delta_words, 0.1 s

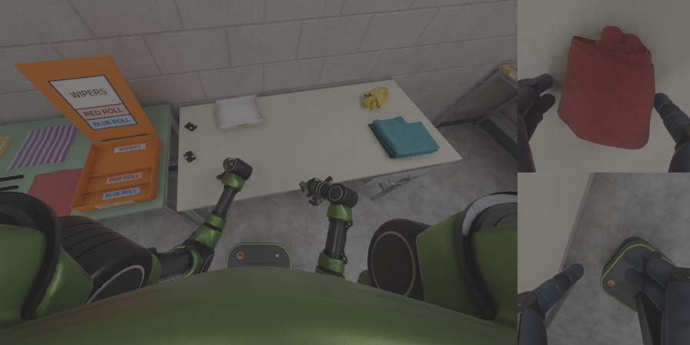R 230 763 285, -2 99 14, 65 12 -75, 43, tips 0 -30 145, 12 29 147, -12 29 147. L -135 812 409, -8 99 10, -61 -13 78, 105, tips 0 62 146, 12 -60 147, -12 -60 147. Base. Head 0 62. Camera 1645, 0 88 47, 100 0 0

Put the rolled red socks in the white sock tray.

R right 0 close 1t500500500i500499500m500499499 L left 1 down 8 tipaway 0 open 1t500500500i500500500m500500500 B500500500
